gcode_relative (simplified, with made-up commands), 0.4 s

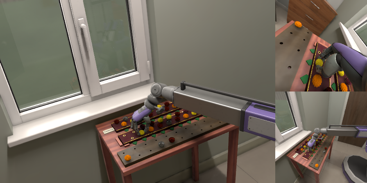R 635 580 33, 0 0 -100, 2 100 0, 19, tips 14 31 121, 24 64 123, 5 64 122, -8 29 64, -17 31 57. Camera -427 711 804, 88 -11 -46, -19 -98 -12

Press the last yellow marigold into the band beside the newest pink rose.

G91 G1 X0.4 Y0.7 Z7.0 A0.0 B0.0 C0.0 S20.7
M100 (thumb) -3.0 -26.1 11.0
M100 (index) 2.3 14.7 3.9
M100 (middle) -0.2 14.0 5.2
M100 (ring) 0.0 -0.3 1.1
M100 (little) -1.2 -0.1 -0.3
